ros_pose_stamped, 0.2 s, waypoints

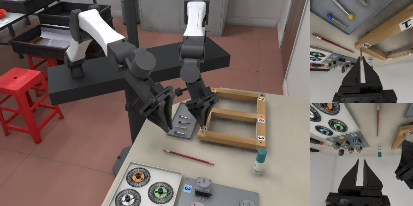R 648 -77 157, 69 40 -60, -48 88 3, 15. L 589 69 79, 61 14 -78, -25 97 -3, 8. Camera 1215 -276 703, -77 22 -60, 32 95 -5
right_pose: {position: {x: 0.6481, y: -0.0774, z: 0.1568}, orientation: {x: -0.215, y: 0.868, z: 0.124, w: 0.430}}
right_gripper: {position: 0.0145}
left_pose: {position: {x: 0.5889, y: 0.0685, z: 0.0788}, orientation: {x: -0.123, y: 0.935, z: 0.029, w: 0.332}}
left_gripper: {position: 0.0082}

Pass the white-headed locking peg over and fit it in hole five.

right_pose: {position: {x: 0.6481, y: -0.0775, z: 0.1568}, orientation: {x: -0.216, y: 0.868, z: 0.124, w: 0.430}}
right_gripper: {position: 0.0141}
left_pose: {position: {x: 0.5889, y: 0.0686, z: 0.0750}, orientation: {x: -0.123, y: 0.935, z: 0.029, w: 0.332}}
left_gripper: {position: 0.0032}
